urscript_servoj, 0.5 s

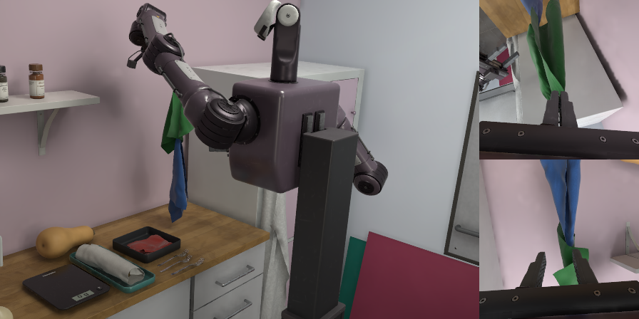R joints -35 27 9 138 -10 -19 29, 480 -224 1223, 95 24 -17, -25 97 0, 40. L joints 118 -7 -102 30 -67 59 37, 620 -131 1466, 1 -69 -72, 92 -28 28, 2. Torso joints 941. Base. Camera -739 1156 1708, 60 -75 -27, -77 -64 6
servoj([-0.6180, 0.4782, 0.1532, 2.4105, -0.1666, -0.3256, 0.5109]) # right
rq_move(163) # right
servoj([2.0644, -0.1176, -1.7783, 0.5244, -1.1612, 1.0229, 0.6395]) # left
rq_move(251) # left
set_torso([0.941])
set_base([0.000, 0.000, 0.0000])

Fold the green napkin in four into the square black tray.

servoj([-0.5904, 0.4879, 0.1498, 2.4000, -0.1822, -0.3340, 0.5277]) # right
servoj([2.0936, -0.1177, -1.8542, 0.5065, -1.1352, 1.1263, 0.6340]) # left
rq_move(248) # left
set_base([0.000, 0.000, 0.0005])
